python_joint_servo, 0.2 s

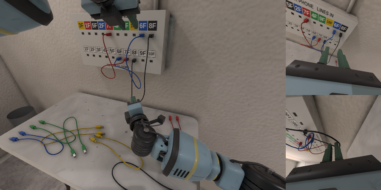R joints 95 10 -74 92 -26 -62 -22, 681 59 913, 97 24 5, 9 -18 -98, 9. L joints 151 25 -75 92 64 -79 -118, 632 57 1205, 86 -22 -46, -20 -98 9, 28. Torso joints 282. Base. Head 2 31. Camera 241 3 1206, 86 3 -51, 3 -100 0
right.servo_j([1.667, 0.166, -1.287, 1.607, -0.459, -1.080, -0.381])
right.gripper.move(0.009)
left.servo_j([2.644, 0.428, -1.307, 1.598, 1.121, -1.372, -2.066])
left.gripper.move(0.028)
torso.move(0.282)
base.move(0.000, 0.000, 0.000)
head.move(0.035, 0.540)

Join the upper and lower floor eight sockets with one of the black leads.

right.servo_j([1.667, 0.170, -1.292, 1.616, -0.417, -1.087, -0.404])
right.gripper.move(0.012)
left.servo_j([2.644, 0.428, -1.307, 1.596, 1.122, -1.371, -2.067])
